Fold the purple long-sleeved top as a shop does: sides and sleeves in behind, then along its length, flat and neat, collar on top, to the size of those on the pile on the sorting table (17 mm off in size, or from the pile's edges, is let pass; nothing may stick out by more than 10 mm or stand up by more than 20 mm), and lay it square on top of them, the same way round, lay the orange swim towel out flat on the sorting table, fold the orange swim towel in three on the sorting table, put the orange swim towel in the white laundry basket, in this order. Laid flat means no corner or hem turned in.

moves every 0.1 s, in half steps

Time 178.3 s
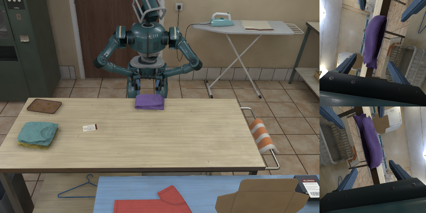C536 R470799693525510404500401489091e396754723 L502799695483510402499599510090e575758733

hold
L499500498
R500500491e495502502 L500500491
R502500479e490508507 L500500480
R501500469e489510509 L501500469
R502500460e489500505 L502500460
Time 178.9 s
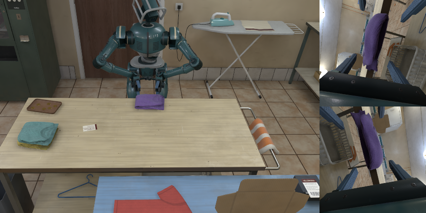C536 R470799688524510404500401489091e394755724 L502799690483510402499599511090e575757733

R502500455 L502500455
R502500455 L501500453
R502500455500500500500 L500500456
R503500457 L501500458
R504500465 L500500465
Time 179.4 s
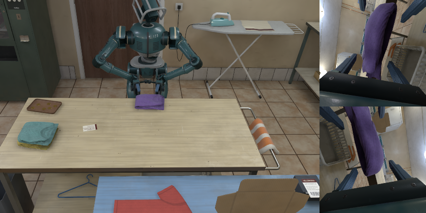C536 R470799678524510404500401489091e394754724 L502799679483510402499599510090e575755732

R502500475 L499500474e495488494
R501500487 L501500487
hold
R500500500
hold
R498500501500500500493 L500500500500500500493
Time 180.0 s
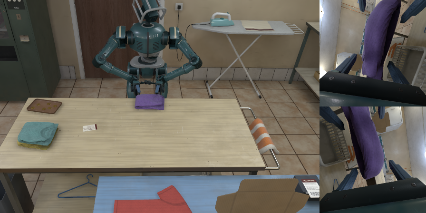C536 R471799674525510404500401489091e394753724 L502799675483510402499599511090e574753731

hold
R501500502500500500493 L501500502500500500493
R501500502500500500493
R500500500500500500493 L498500501500500500493
R500500500500500500493
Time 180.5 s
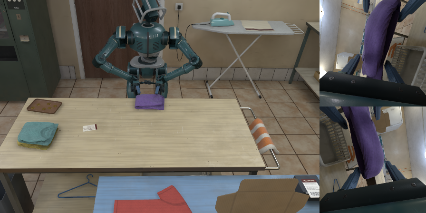C536 R471799675525510404500401489073e394753724 L502799676483510402499599511072e574753731

R500500500500500500493 L500500500500500500493
R500500500500500500493
R500500500500500500493 L500500500500500500493
R500500500500500500493
R500500500500500500493 L500500500500500500493
